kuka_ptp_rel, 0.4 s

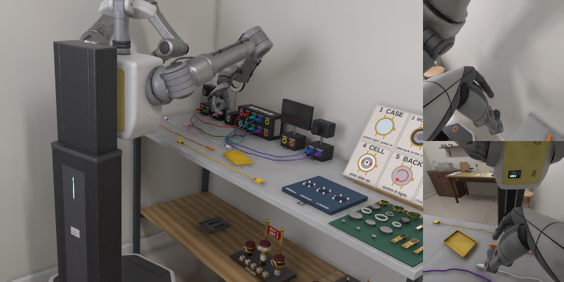R joints 106 39 -122 81 -38 101 71, 491 -176 144, -18 -55 -81, -95 32 0, 11, tips 17 31 122, 18 70 124, 6 47 80, -11 44 72. L joints 130 40 -111 127 -54 99 58, 347 180 255, 40 42 -81, 72 -70 0, 17, tips 16 -27 122, 17 -73 124, 7 -47 80, -11 -43 71. Torso joints 634. Base. Camera -1115 -1173 655, 79 52 -32, 57 -82 6

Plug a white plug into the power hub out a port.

R: PTP_REL {A1 -3.33, A2 -1.59, A3 -0.52, A4 -1.33, A5 -1.56, A6 -2.52, A7 -0.53}
L: PTP_REL {A1 -0.02, A2 0.01, A3 -0.01, A4 -0.05, A5 -0.03, A6 0.03, A7 -0.05}
L: GRIP(16.4)
